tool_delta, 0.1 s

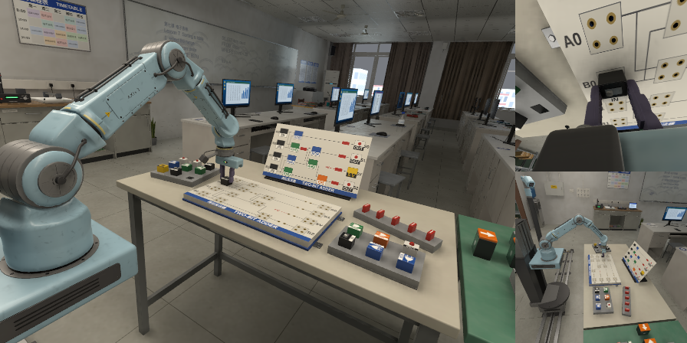R -107 363 1012, 0 100 0, 83 0 -56, 33. Base. Camera 415, 2 31 95, 100 -7 0

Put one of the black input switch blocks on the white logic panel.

R500500497500500500513 B500500500
